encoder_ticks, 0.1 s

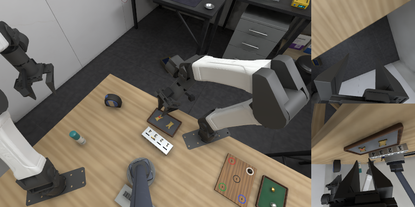R joints 19 -22 144 51 42 -83, 202 -151 50, -16 73 -67, -97 -24 -3, 29. L joints 1 27 75 81 90 -1, 397 295 108, -4 -1 -100, 3 100 -1, 75. Camera -95 -22 631, 50 -17 -85, -32 -95 0
2259,1797,3687,2630,2529,1099,29,2057,2353,2899,2967,3068,2040,75

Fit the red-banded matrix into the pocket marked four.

2259,1797,3702,2608,2526,1111,29,2057,2353,2899,2967,3068,2040,75
